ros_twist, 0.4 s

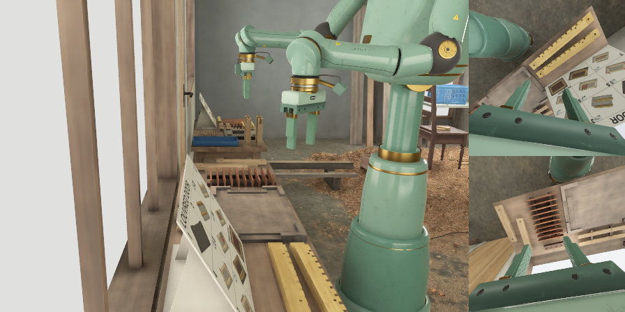R 458 -358 359, 0 -1 -100, 1 100 -1, 64. L 380 277 327, 0 0 -100, 76 65 0, 64. Base. Camera 598 1220 553, -6 -96 -27, -100 6 2

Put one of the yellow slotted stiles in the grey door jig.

right_twist: {linear: {x: 0.079, y: -0.162, z: 0.028}, angular: {x: -0.01, y: 0.01, z: 0.00}}
right_gripper: {position: 0.064}
left_twist: {linear: {x: 0.024, y: 0.050, z: 0.044}, angular: {x: -0.01, y: 0.01, z: -0.69}}
left_gripper: {position: 0.064}
cmd_vel: {linear: {x: 0.000, y: 0.000}, angular: {z: 0.000}}
